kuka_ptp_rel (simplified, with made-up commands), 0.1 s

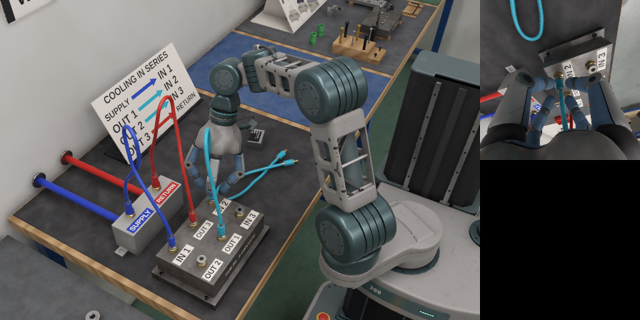R joints 31 88 19 100 -42 64 -105, 157 -434 986, 33 0 -94, 86 42 30, 34, tips 0 -26 157, 26 0 158, 0 27 157, -26 0 157. Torso joints 582. Base. Camera 836 32 1833, -63 -36 -69, -50 87 0

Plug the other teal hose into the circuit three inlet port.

PTP_REL {A1 1.19, A2 0.20, A3 -0.63, A4 -0.30, A5 -1.61, A6 1.12, A7 0.42}
GRIP(34.3)
